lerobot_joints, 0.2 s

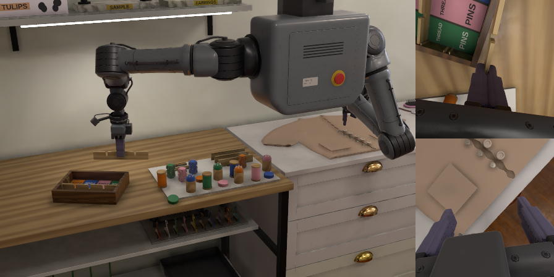R joints -24 12 14 135 61 -91 -26, 307 -470 149, 36 -31 -88, -64 -77 0, 94. L joints 91 64 -114 85 -67 1 1, 475 484 119, 1 3 -100, 94 -35 0, 4. Torso joints 484. Camera -1267 833 812, 87 -35 -35, -38 -92 -2
{"right_j1.pos": -23.9, "right_j2.pos": 12.4, "right_j3.pos": 14.3, "right_j4.pos": 135.5, "right_j5.pos": 61.1, "right_j6.pos": -90.9, "right_j7.pos": -26.0, "right_grip.pos": 100, "left_j1.pos": 90.8, "left_j2.pos": 63.8, "left_j3.pos": -114.0, "left_j4.pos": 84.8, "left_j5.pos": -66.7, "left_j6.pos": 0.8, "left_j7.pos": 0.9, "left_grip.pos": 4, "t1.pos": 483.6}

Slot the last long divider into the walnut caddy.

{"right_j1.pos": -24.0, "right_j2.pos": 12.7, "right_j3.pos": 14.2, "right_j4.pos": 135.6, "right_j5.pos": 61.0, "right_j6.pos": -91.1, "right_j7.pos": -25.5, "right_grip.pos": 100, "left_j1.pos": 93.2, "left_j2.pos": 66.7, "left_j3.pos": -117.9, "left_j4.pos": 80.6, "left_j5.pos": -65.1, "left_j6.pos": 3.1, "left_j7.pos": -10.5, "left_grip.pos": 0, "t1.pos": 482.7}
